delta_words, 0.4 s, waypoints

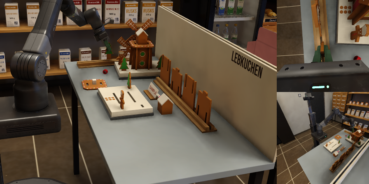R -146 674 2149, 42 90 14, 32 0 -95, 8. Base. Camera 775, 2 40 91, 100 -4 0

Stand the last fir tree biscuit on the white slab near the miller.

R right 16 up 29 near 154 cw 19 open 1 B500500500
